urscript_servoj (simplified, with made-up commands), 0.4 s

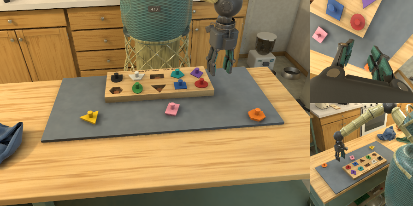R joints 125 -5 56 92 -50 -58 58, 647 248 151, 0 0 -100, -27 96 0, 50. Torso joints 643. Base. Camera 1520 51 645, -80 -4 -60, -3 100 -2
servoj([2.1731, -0.0842, 0.9692, 1.6110, -0.8726, -1.0169, 1.0175])
rq_move(140)
set_torso([0.643])
set_base([0.000, 0.000, 0.0000])

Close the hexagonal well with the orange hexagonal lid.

servoj([2.0377, -0.2188, 0.9717, 1.2726, -0.8564, -1.1270, 0.9016])
set_base([0.000, 0.000, -0.0001])
